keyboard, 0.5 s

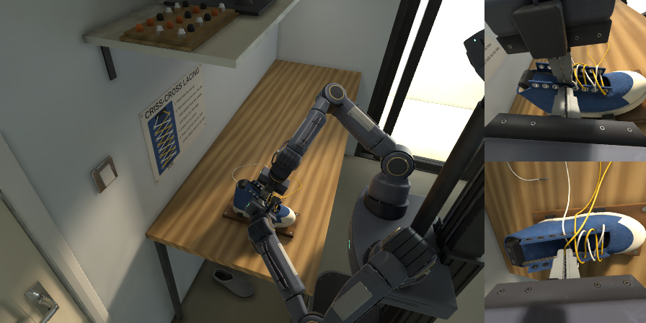R 86 905 854, -34 93 12, 87 36 -33, 3. L 73 911 822, 4 42 91, 77 56 -29, 2. Base. Camera 1047, 0 65 76, 100 0 0

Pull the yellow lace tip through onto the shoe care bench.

R> z10
